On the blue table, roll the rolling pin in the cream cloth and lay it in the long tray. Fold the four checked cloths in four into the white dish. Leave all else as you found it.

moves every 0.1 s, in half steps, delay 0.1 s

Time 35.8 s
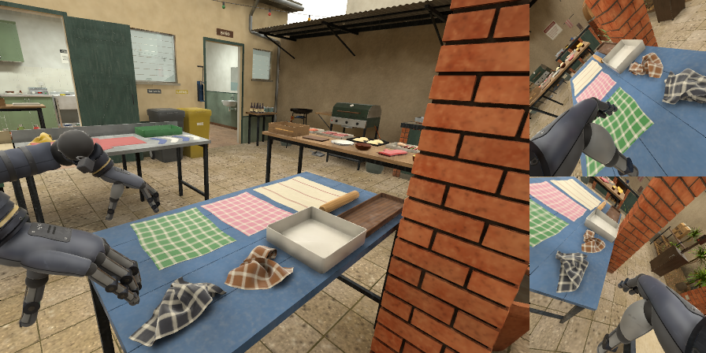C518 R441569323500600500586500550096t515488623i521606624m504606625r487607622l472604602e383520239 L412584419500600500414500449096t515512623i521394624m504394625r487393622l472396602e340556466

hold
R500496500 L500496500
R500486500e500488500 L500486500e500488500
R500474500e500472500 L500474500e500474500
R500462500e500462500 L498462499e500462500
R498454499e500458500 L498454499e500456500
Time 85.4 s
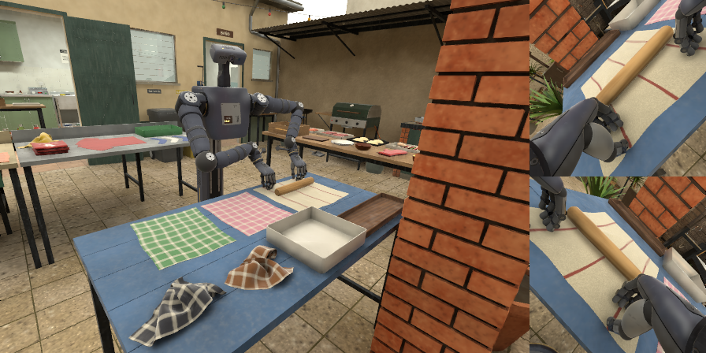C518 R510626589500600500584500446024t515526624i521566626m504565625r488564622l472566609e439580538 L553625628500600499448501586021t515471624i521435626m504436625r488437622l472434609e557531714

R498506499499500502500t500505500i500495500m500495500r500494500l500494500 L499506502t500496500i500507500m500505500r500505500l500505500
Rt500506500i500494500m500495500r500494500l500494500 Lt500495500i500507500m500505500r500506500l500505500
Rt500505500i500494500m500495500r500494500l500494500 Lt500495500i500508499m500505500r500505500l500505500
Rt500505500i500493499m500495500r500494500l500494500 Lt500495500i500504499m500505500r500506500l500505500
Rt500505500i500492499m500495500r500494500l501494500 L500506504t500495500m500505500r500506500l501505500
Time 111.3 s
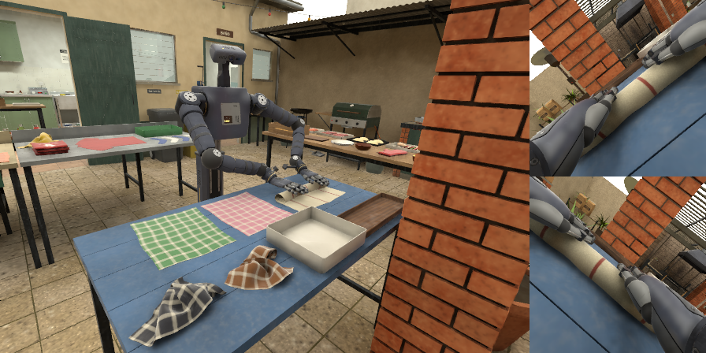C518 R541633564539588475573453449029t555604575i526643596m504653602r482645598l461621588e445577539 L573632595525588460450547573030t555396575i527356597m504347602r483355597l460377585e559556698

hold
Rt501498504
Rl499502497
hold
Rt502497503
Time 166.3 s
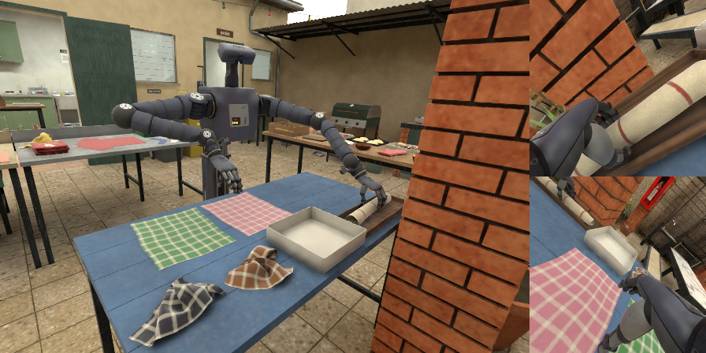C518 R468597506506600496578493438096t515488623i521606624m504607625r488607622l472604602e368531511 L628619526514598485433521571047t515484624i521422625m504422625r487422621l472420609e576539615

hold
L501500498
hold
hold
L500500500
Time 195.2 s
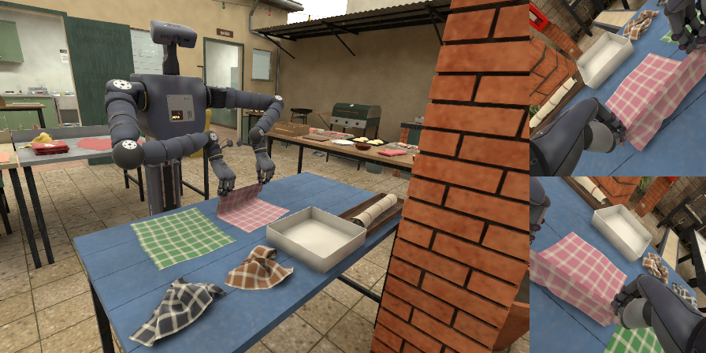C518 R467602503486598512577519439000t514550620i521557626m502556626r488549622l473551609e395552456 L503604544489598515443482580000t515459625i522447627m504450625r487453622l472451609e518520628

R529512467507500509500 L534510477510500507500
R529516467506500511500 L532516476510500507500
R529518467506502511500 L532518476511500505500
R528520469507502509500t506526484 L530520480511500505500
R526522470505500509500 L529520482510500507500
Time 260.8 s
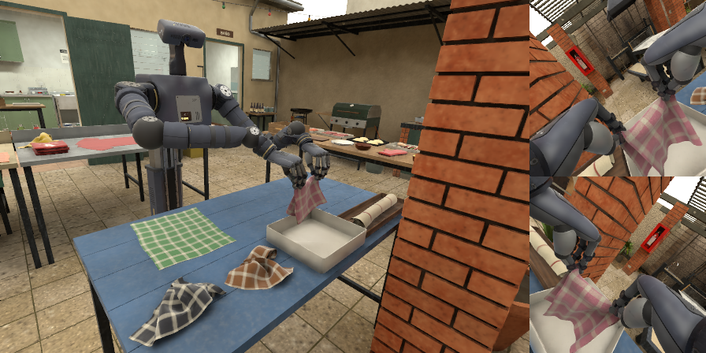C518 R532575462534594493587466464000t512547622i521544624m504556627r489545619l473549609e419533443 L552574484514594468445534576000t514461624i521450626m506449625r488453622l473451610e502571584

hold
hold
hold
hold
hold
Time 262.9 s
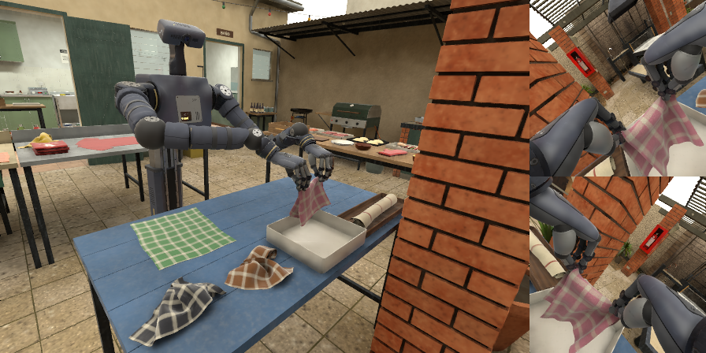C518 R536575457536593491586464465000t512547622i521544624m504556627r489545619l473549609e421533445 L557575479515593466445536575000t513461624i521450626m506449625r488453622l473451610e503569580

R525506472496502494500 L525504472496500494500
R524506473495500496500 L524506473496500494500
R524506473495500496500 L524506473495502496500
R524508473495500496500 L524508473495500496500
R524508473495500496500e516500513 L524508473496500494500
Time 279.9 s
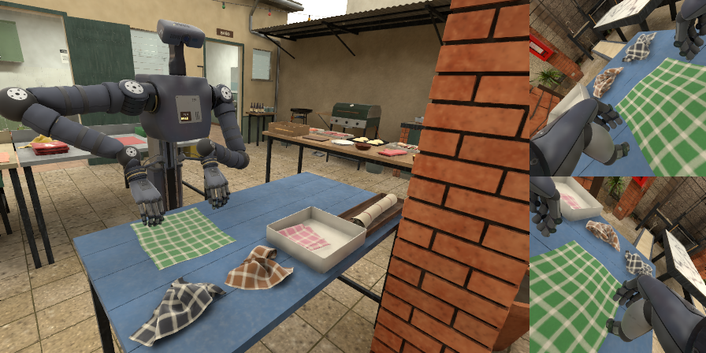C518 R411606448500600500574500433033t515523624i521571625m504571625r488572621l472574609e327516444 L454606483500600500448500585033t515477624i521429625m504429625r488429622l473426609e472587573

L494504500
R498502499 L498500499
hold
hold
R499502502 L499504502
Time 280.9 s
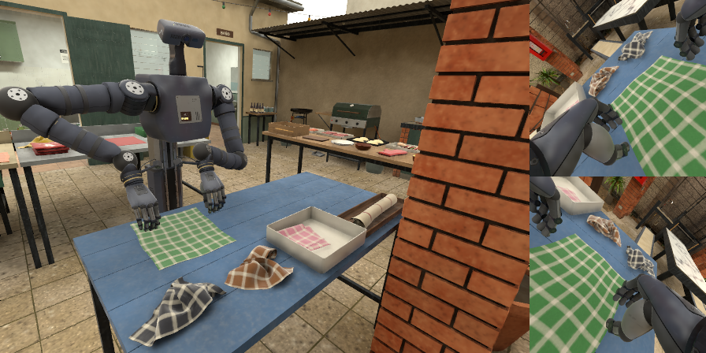C518 R409613449500600500574500432033t515523624i521571625m504571625r488572621l472574609e328518443 L451613483500600500448500585033t515477624i521429625m504429625r488429622l473426609e470588575

R492544503 L492544503
R493542501 L493542501
R493536501 L493536501
R495528502 L495528502
R496518500 L497518501
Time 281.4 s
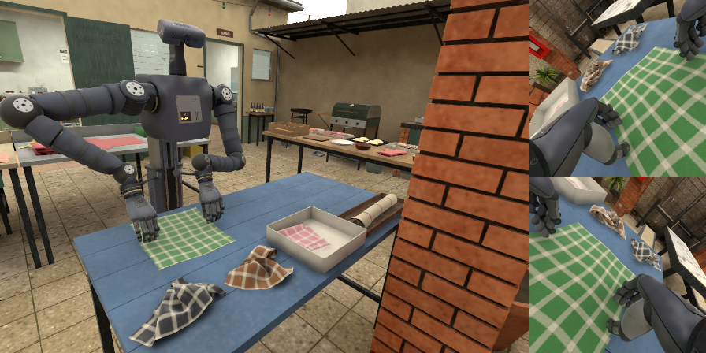C518 R407623449500600500574500432033t515523624i521571625m504571625r488572621l472574609e331523442 L449622484500600500448500585033t515477624i521429625m504429625r488429622l473426609e468590579

R497510501 L497510501
L499506502
L500502500
hold
hold
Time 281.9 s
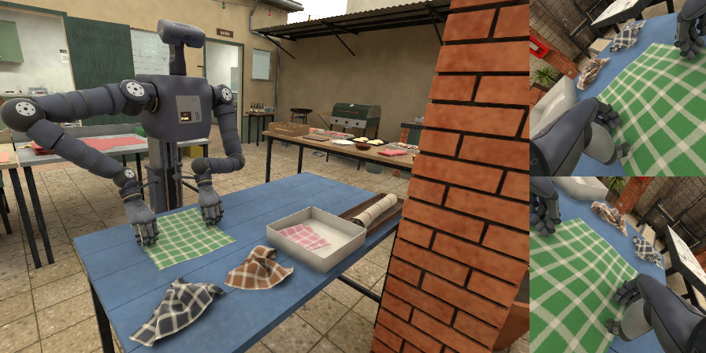C518 R407625449500600500573500432033t515523624i521571625m504571625r488572621l472574609e332524442 L449625484500600500448500585033t515477624i521429625m504429625r488429622l473426609e468590579

R500500500 L500500500
R502504501 L500502500
R502508501 L500506500
R500510500 L500506500
R498510499 L499504502
Ri500501500m500501500 L500506500
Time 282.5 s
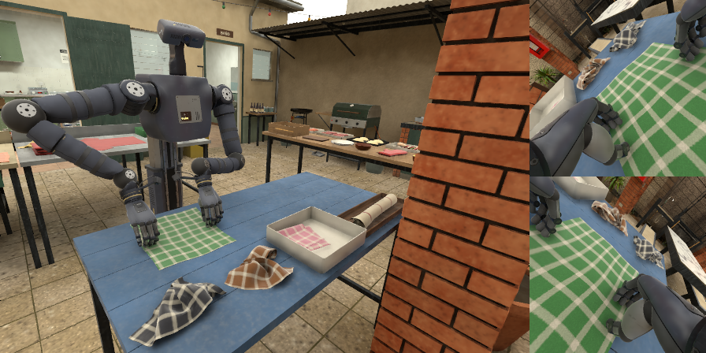C518 R407625449500600500574500432033t515522624i521570625m504570625r488572621l472574609e332525441 L449625484500600499448500585033t515477624i521429625m504429625r488429622l473426609e468590579

R498508499
R498506499 L500506500502500501500
hold
L500504500m500499501
hold
Li501499501
Rt500500501
Rm500501501
hold
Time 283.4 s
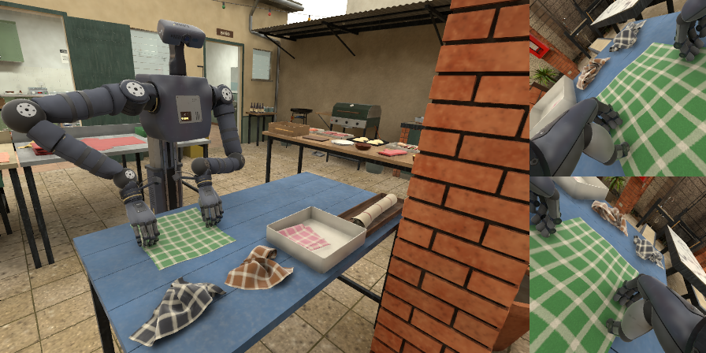C518 R407625449500600500574500432033t515523625i521571625m504571625r488572621l472574609e332525442 L449625484499600499448500585033t515477624i521429626m504429625r488429622l473426609e468590579

Rt500504500i500497500m500496500r500497500l500496500 Lt500496500i500505500m500504500r500505500l500505500
Rt500506500i500496500m500495500r500496500l500495500 Lt500495500i500507500m500505500
R501506498i500496500m500495500r500496500l500495500 Li500507499m500505500r500506500l500505500
R501504498t500502499i500496500m500495500r500496500l500495500 Lt500496500i500507499m500505500r500506500l500505500
Ri500496500m500495500r500496500l500494500 Lt500496500i500506500m500505500r500506500l500505500
Ri500495500m500495500r500496500l500494500 Lt500496500i500505500m500505500r500506500l500505500
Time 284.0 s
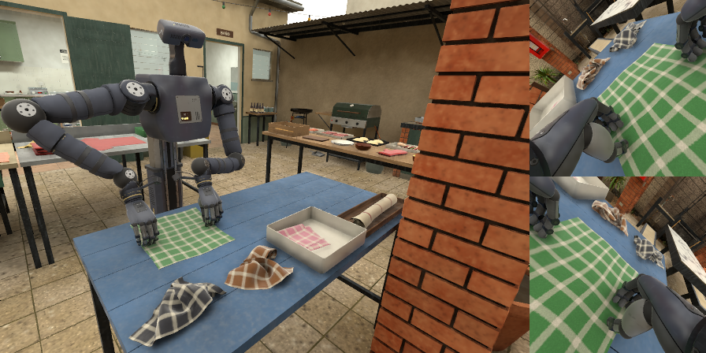C518 R407625449500600500573501432024t515526624i521566625m504565625r488566621l472567609e332525441 L449625484499600499448500585020t515472624i521438625m504436625r488437622l473434609e468590579

R498506499i500495500m500495500r500496500l500494500 Lt500496500i500505500m500505500r500506500l500505500
Ri500495500m500495500r500496500l501494500 L501506503t500496500i500506500m500505500r500506500l500505500
Rt500499500i500495500m500495500r500496500l501494500 Lt500496500i500506500m500505500r500506500l500505500
Ri500495500m500495500r500496500l500494500 Lt500495500i500507500m500505500r500506500l500505500
Ri500495500m500495500r500496500l500494500 Lt500495500i500507499m500505500r500506500l500505500
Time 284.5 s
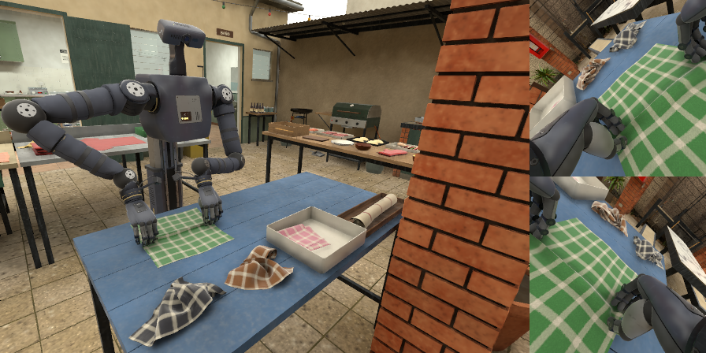C518 R407625449500600500574500432017t515525624i521558625m504557625r488560621l473557610e332525441 L449625484499600499448500586006t515466624i521445626m504444625r487447622l472442609e468590579

R497508501i500495500m500495500r500496500l500494500 Lt500495500i500508498m500505500r500506499l500505500
Ri500495500m500495500r500496500l500495500 Lt500494500m500505500l500505500
Ri500495500m500495500r500496500 Lt500497500m500505500l500505500
Ri500495499m500495500r500496500 Lt500490497i499507498m500502499
Rt501508499m500499499r500493500 L501506503t502474489i497516493m500506496
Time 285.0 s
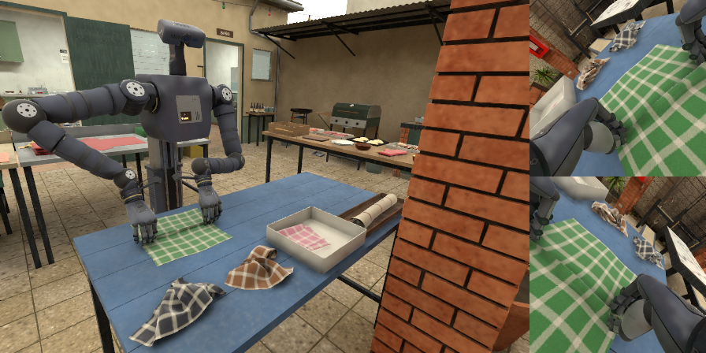C518 R407625449500600500574500432009t515525624i521550626m504549625r488554621l472549610e332525441 L449625484499600499448500586000t515463626i522449626m504450626r487453621l472450609e468590579

Rt503524493i499489495m500495497 Lt504461480i496523489m500510494
R496506498t505537486i498483492m501492496 Lt505459476i494525487m501511493
Rt504535483i497482490m501491495 Lt506461477i494522488m502511494
Rt504535483i497481490m500490495 Li495523488
R499506497t505536482i497480489m500489495 L504506502
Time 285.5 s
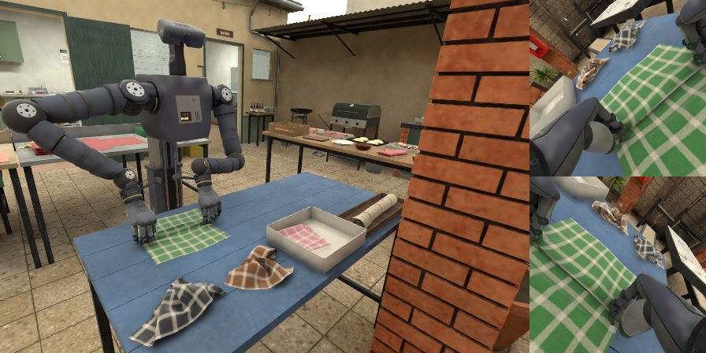C518 R407626450500600500574500432000t515534623i521546624m505547624r488547621l472549610e332525441 L449625484499600500448500586000t514459624i522450626m505451625r487453621l472451609e468590579

Rt505530485 Li496524487
Rt505531484 L502506501t506462478
R497506497500502500500t506531484m502492496
Rt506532483
hold
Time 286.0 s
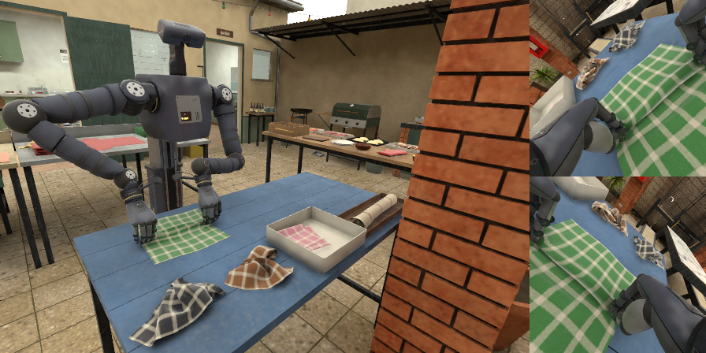C518 R407625450500600500573500432000t514541622i521546624m504544624r488547621l472549610e332525441 L449625484499600499448500586000t514458624i522450626m507451625r487453621l472451609e467590579

hold
hold
R497506497
hold
hold
R497504497
hold
R497506497
hold
L504508502
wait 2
R497504497 L504504502
R497500497 L504502502
R497494497 L504494502
R499486497 L504486502
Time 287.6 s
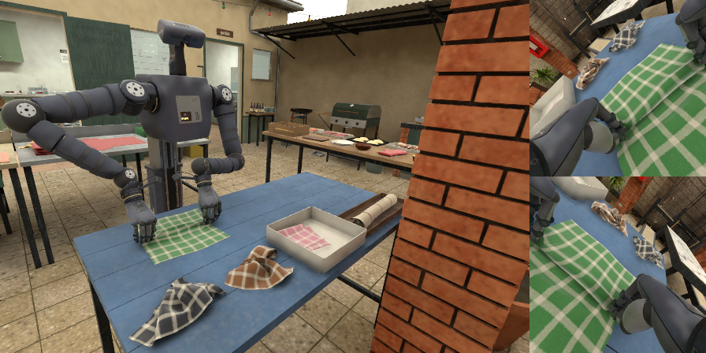C518 R407625449500600500573500432000t513543621i521546624m504543624r488547621l472549610e332524442 L449625484499600500448500586000t514458624i522450626m507450625r487453621l472451609e468590579

R498478499 L502478501
R500472500 L500472500
R502470501t506528484 L500470500
R502472501 L500472500
R500482500 L500482500
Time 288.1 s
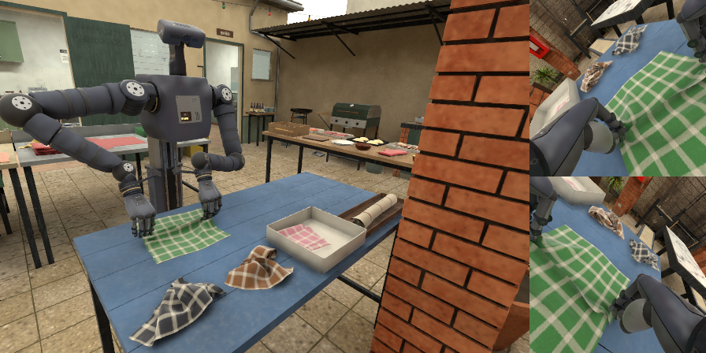C518 R407618449500600500573500432000t514544621i522547624m504544624r488547621l472549610e329520443 L449618484499600500448500586000t514458624i522450626m507450625r487453621l472451609e468590577

R500494500i497483490m501496495r500504500l500504500
hold
R500500500t506526485m501496496 L500500500
Rt505520489i498486493m501497498r499503501l500503500
R499500502t502503497i500502499m500508501r499511502l499507501
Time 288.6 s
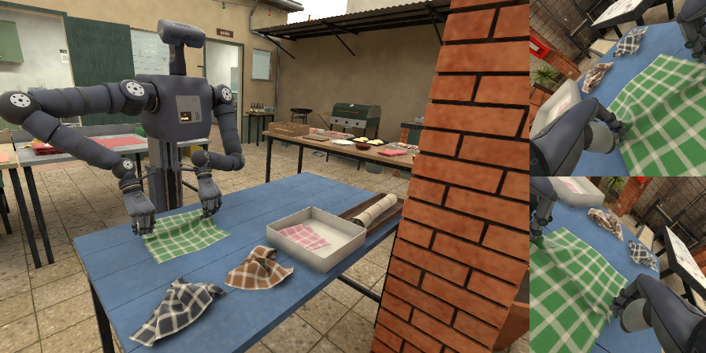C518 R407617449500600500573500432000t513546620i521549625m503546623r488551621l472553610e328519443 L449617484499600500448499586000t514458624i522450626m507450625r487453621l472451609e468590577

R501500507500502500500t501479503i502523503m500525503r499521501l499521501
R502500512t500468504i502527502m500529503r499520500l500523500
R503502514498504499500t500472503i500521500m500520501r501511499l501514499
R504504517498506499500t500486501i499510499m501510500r501508499l502508498
R504504517498506499500l501504499
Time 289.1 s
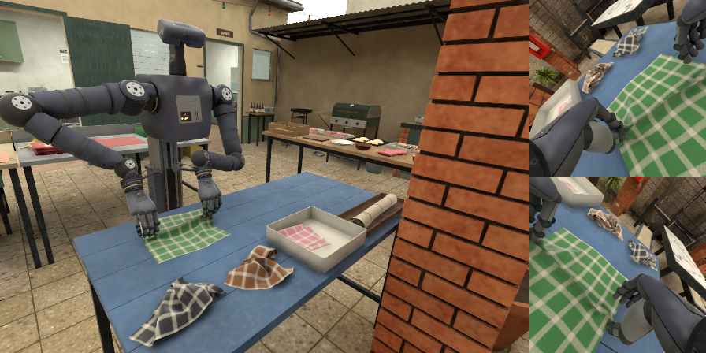C518 R407617453501600499570499429046t514515624i522577626m503577626r487575622l472578609e330522442 L449617484499600500448500586000t514458624i522450626m507450625r487453621l472451609e468590577

R503504512498506499500i500501500m501502500
R501506507t501501500
R500508504501502498500i500500499
R499510502i499499499
R500512500500500500500
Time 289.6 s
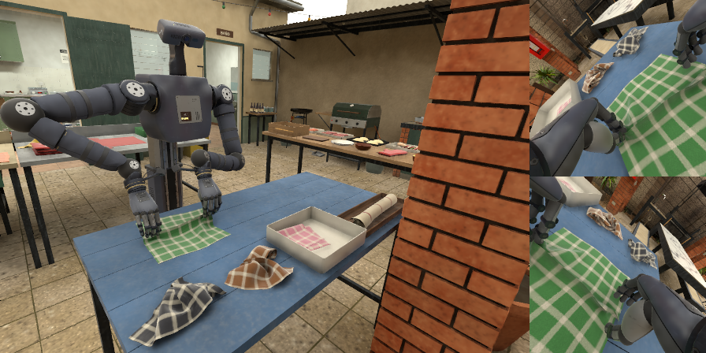C518 R408619454502600499569498427046t515516624i521577625m504578626r487577622l472580609e332524442 L449617484499600500448500586000t514458624i522450626m507450625r487453621l472451609e468590577

R500516500
R500518500
R500518500
R502514501
R500510500
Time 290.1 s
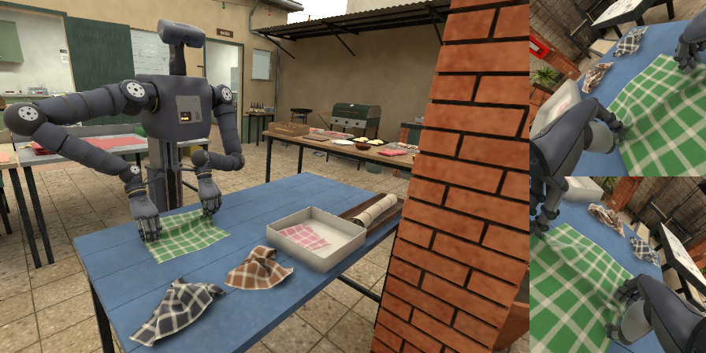C518 R408624454501600499569498427046t515516624i521577625m504578626r487577622l472580609e333527441 L449617484499600500448500586000t514458624i522450626m507450625r487453621l472451609e468590577

R500508500
hold
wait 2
R499502502
R499506502
R500508500
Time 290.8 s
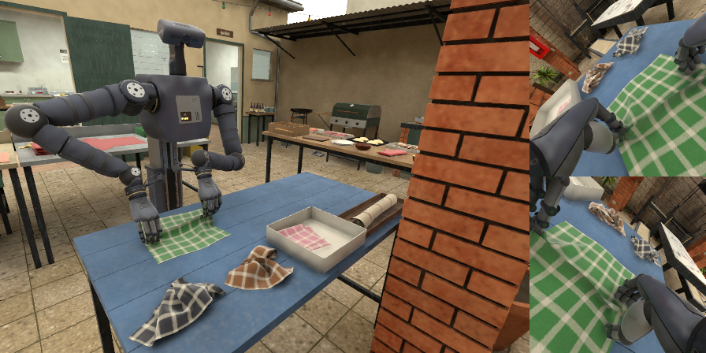C518 R408625454501600499569498427046t515516624i521577625m504578626r487577622l472580609e334528441 L449617484499600500448500586000t514458624i522450626m507450625r487453621l472451609e468590577

R500508500
R500508500
R500506500t501501501
Rm501500499
R499504497
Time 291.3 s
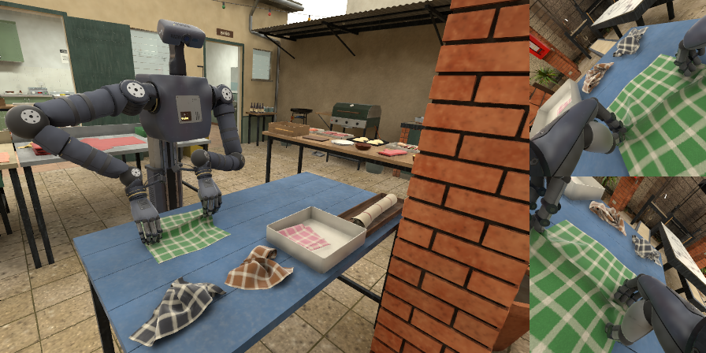C518 R408625454501600499569498427046t514516624i521577625m504577625r487577622l472580609e334529441 L449617484499600500448500586000t514458624i522450626m507450625r487453621l472451609e468589577

hold
Rt501501500
hold
Rm499500501
R500504500t501502500
Rt501506500i500495500m500496500r500495500l500495500
Rm500495500
Ri500495500m500495500r500495500l500495500
Rt500505500i500495500m500495500r500495500l500495500
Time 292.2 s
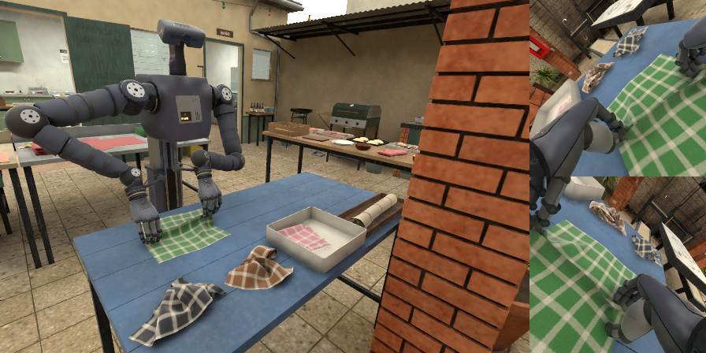C518 R408625454501600499569499427039t515519625i521572625m504574625r487573622l472575609e334529441 L449617484499600500448500586000t514458624i522450626m507450625r487453621l472451609e468590577

Ri500495500m500495500r500495500l500495500
Rt500505500i500495500m500495500r500495500l500495500
Rt500506500i500495500m500495500r500495500l500495500
Rt500506500i500495500m500495500r500495500l500495500
R499504497t500507500i500495500m500495500r500495500l500495500
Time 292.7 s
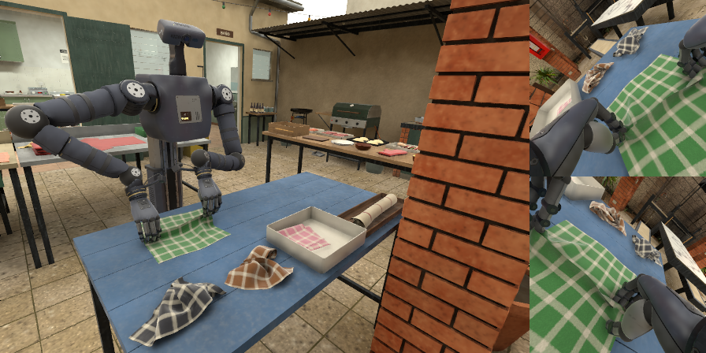C518 R408625454501600499569499427026t514523625i521564625m504565625r487564622l472567609e334529441 L449617484499600500448500586000t514458624i522450626m507450625r487453621l472451609e468589577

Rt501507500i500495500m500495500r500495500l500495500
Rt501507500i500495500m500495500r500495500l500495500
Rt500507500i500495500m500495500r500495500l500495500
Rt500507499i500495500m500495500r500495500l500495500
Rt500508499i500494500m500495500r500495500l500495500
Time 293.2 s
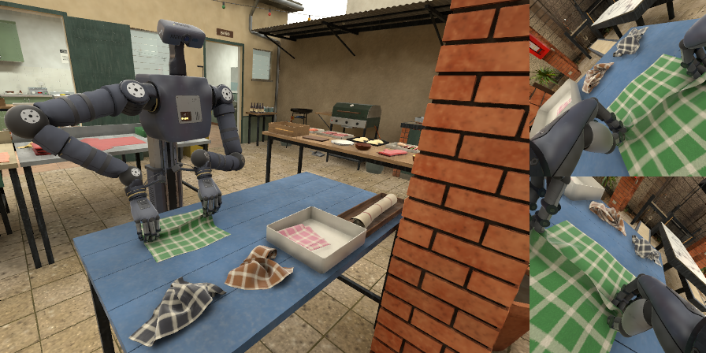C518 R408625454501600499569498427010t515531625i521556626m504557626r487556622l472558609e334528441 L449617484499600500448500586000t514458624i522450626m507450625r487453621l472451609e468590577

Rt500507500i500494500m500494500r500495500l501495500
Rt500506500i500493499m500494500r500494500l501495500
Rt500502499i500493498m500494499r500494500l500495500
Rm500494499l500495500
Rt502518494i499490496m500496497
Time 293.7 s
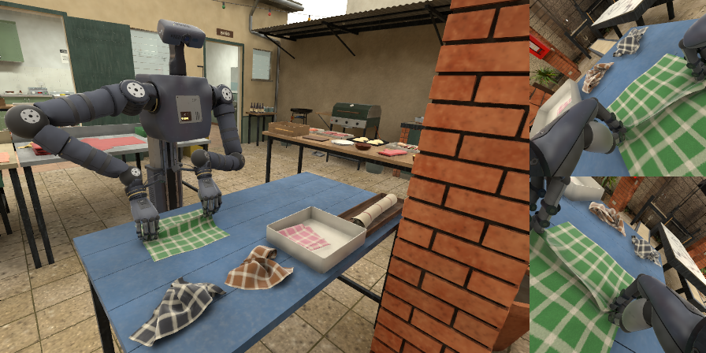C518 R408625454502600499569498427003t515533625i521551626m504551626r487549622l472551609e334529441 L449617484499600500448500586000t514458624i522450626m507450625r487453621l472451609e468590577

R497504501t504534487i498484493m501493496
R497504501t506545477i497477488m501490493
hold
Rm502488494
hold
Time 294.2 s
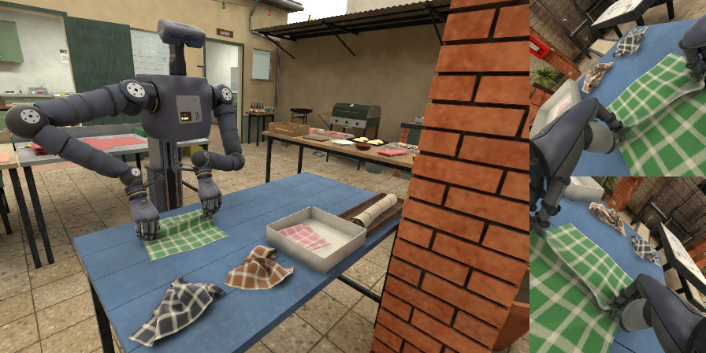C518 R408625454502600499569498427000t515538624i522552626m501551625r487547622l472549609e334529441 L449617484499600500448500586000t514458624i522450626m507450625r487453621l472451609e468590577

hold
hold
R498506499
hold
hold
hold
hold
hold
R498504499
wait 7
L500498500
R498500499
